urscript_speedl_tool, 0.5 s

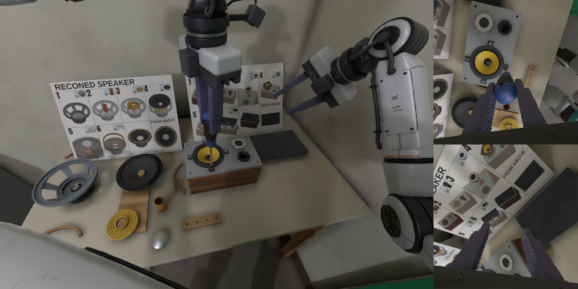R 215 285 461, -37 78 51, 62 62 -49, 57. L -15 244 305, 0 100 1, 53 1 -85, 33. Base. Head 18 46. Camera 536, 0 72 70, 100 0 0

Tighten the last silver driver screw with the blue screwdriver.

speedl(in_tool([0.000, 0.000, 0.000, 0.00, 0.00, 0.00]), a=5) # right
rq_move(142) # right
speedl(in_tool([0.000, 0.000, 0.000, 0.00, 0.00, 1.95]), a=5) # left
rq_move(253) # left
set_base([0.000, 0.000, 0.000])
set_head([0.00, 0.00])
